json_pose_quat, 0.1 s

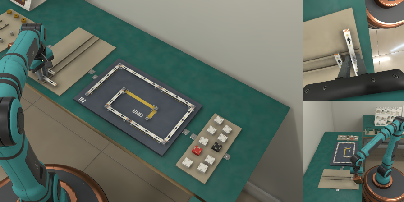R 445 189 22, 0 0 -100, -97 26 0, 17. Camera -392 -541 1179, 60 18 -78, 36 -93 7
{"arm": {"position": [0.445, 0.189, 0.022], "rotation": [0.001, -0.610, 0.792, -0.001], "gripper": 0.017}}

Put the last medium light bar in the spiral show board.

{"arm": {"gripper": 0.000}}
